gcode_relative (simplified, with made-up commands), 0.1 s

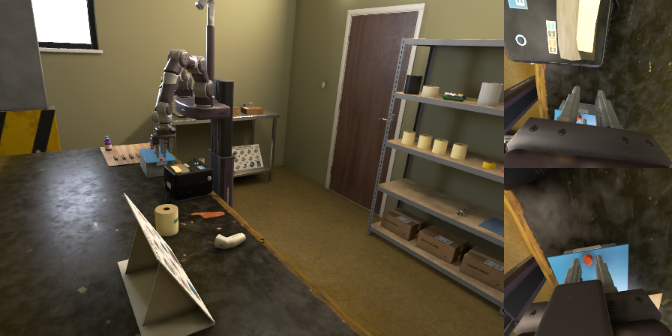R 349 249 1013, -1 2 -100, 100 -4 -1, 28. L 359 395 1085, 0 -1 -100, 100 -4 0, 30. Base. Camera 833 2115 1622, -48 -81 -33, -87 49 5

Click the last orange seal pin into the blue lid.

T1 G91 G1 X0.0 Y-14.3 Z14.2
